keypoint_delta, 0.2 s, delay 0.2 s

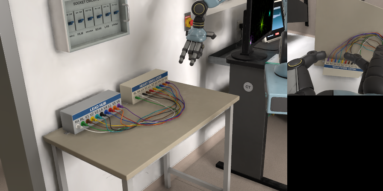R 248 584 1887, -9 100 -1, -50 -5 -87, 50, tips 0 -38 159, 30 123 159, 0 36 161, -30 125 157. Base. Camera 799, -2 38 92, 100 6 0

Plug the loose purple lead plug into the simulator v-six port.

done
